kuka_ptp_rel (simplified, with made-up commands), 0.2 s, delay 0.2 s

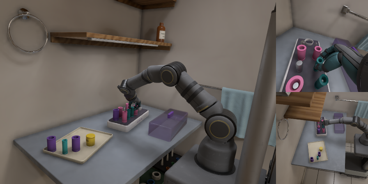R joints -9 45 -18 74 -37 57 135, 608 -151 102, 42 -14 -90, -33 -94 0, 18, tips 13 23 105, 18 54 106, 4 53 106. Torso joints 533. Base. Camera -79 692 466, 60 -77 -23, -78 -62 6

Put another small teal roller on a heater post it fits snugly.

GRIP(30.1)
SET_thumb({thumb_x 0.0, thumb_y -3.4, thumb_z -0.1})
SET_index({index_x 0.0, index_y 4.3, index_z 0.0})
SET_middle({middle_x 0.0, middle_y 5.2, middle_z -0.1})
